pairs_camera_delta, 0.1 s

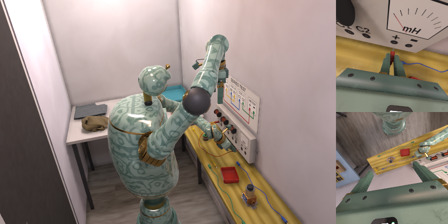R 207 -73 1153, 8 88 46, -8 -46 89, 110. L 398 226 1636, 71 54 47, 24 44 -87, 11. Base. Camera 1072, -8 -88 -46

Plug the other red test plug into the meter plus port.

L: position x=+2 y=-1 z=+1 grip=-11 | base forward=+0 left=+0 turn_left=+0.0
